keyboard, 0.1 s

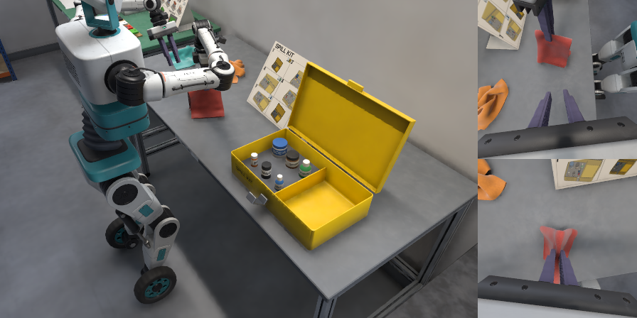R -149 862 1484, 0 100 0, 25 0 -97, 11. L -302 823 1641, 30 90 -31, -72 0 -69, 31. Base. Camera 994, -1 65 76, 100 1 0

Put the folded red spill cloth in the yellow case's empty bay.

R> d2 r16 s5 x5
